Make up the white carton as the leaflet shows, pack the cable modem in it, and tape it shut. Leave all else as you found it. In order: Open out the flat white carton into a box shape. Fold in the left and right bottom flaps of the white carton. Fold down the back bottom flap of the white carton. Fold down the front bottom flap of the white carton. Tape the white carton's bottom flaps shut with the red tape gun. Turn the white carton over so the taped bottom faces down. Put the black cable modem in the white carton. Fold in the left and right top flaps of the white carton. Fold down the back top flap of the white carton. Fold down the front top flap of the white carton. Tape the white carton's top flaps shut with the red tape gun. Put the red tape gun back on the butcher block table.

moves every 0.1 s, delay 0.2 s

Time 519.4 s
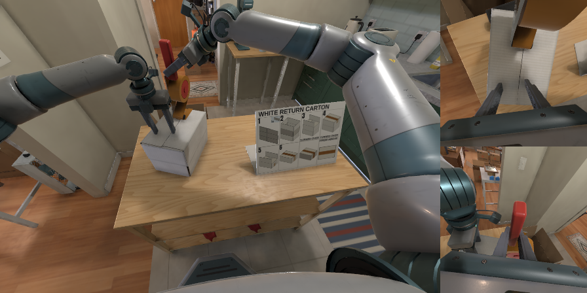C549 R452560398423557528526489596022e582534347 L443608368509600501598491515062e374549311 E492548

L486498517479439488500
L486498517479440488500e497509499
L487499517480443489500e496510497
L488502516482449490500e495510496
L492510512488464493500e496510497
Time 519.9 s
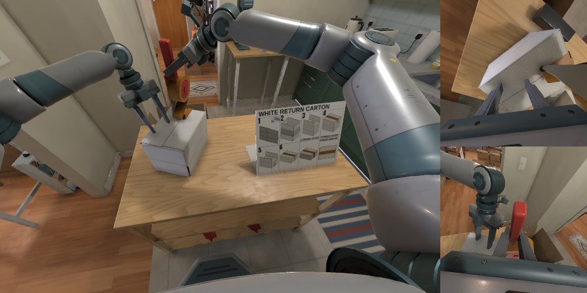C549 R452560397423557528526489596022e582534347 L438607374528595489561491579062e374551310 E492548

R499508496500500499500 L496516507e498511498
R495506480504500497500 L499515502
R490504460509500496500 L500509500
R485504444513500495500
R483505436515500495500
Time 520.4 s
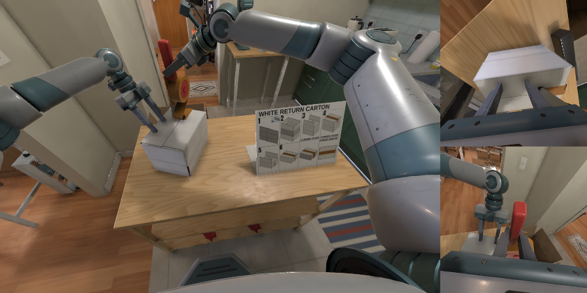C549 R451560393424557530526484595022e582531346 L436610378540591490526500597062e371554309 E492548

R481507434516500495500
R482508433516500495500
R482509434515500495500
R481511434515499496500e463494504
R481512435515499496500e454493503
